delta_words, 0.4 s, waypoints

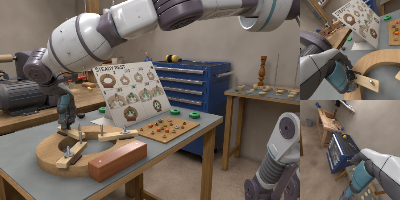R 533 -201 1515, 0 100 0, -5 0 100, 119, tips 21 -14 152, 30 130 154, 6 130 155. L -316 292 839, 2 100 -1, 6 -1 -100, 51, tips 22 -22 153, 34 -93 155, 10 -94 154. Base. Camera 373, 0 24 97, 100 0 0

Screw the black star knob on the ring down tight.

R right 0 L up 1 away 1 tipaway 1 ccw 34 tipleft 1 close 10t500495500i500506500m500505500 B500500500
